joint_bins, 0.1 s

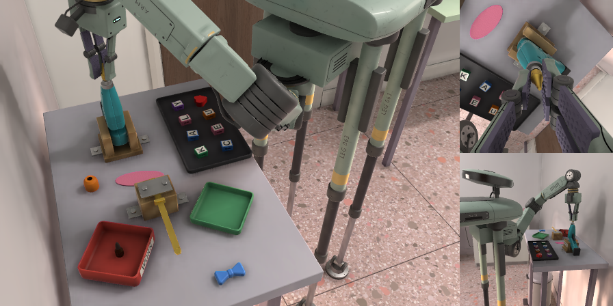R joints -31 124 52 89 51 116 -91, 562 -189 1220, 3 -11 -99, 17 -98 11, 12. Torso joints 617. Base. Camera 955 467 1696, -55 -47 -69, -66 75 1

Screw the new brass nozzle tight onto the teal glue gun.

127 129 128 129 129 128 170 0 128 128 128 128
